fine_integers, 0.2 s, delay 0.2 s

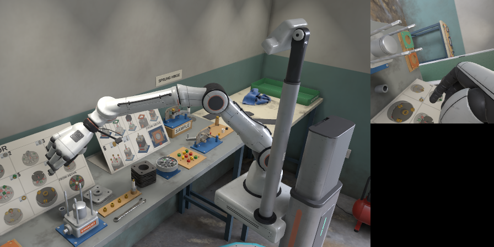R 533 713 178, 49 31 -81, -43 90 9, 40, tips 22 21 177, 22 103 178, 9 62 105, -14 57 94, -31 55 85. Base. Camera -522 1084 875, 64 -63 -43, -68 -73 5
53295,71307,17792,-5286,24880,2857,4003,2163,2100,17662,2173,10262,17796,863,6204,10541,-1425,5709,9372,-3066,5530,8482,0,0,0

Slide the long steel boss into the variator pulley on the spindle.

52013,71767,16006,-5189,25729,2654,2769,2162,2837,17664,2190,9668,17803,863,6150,10628,-1435,5733,9422,-3032,5528,8460,19,-2,0
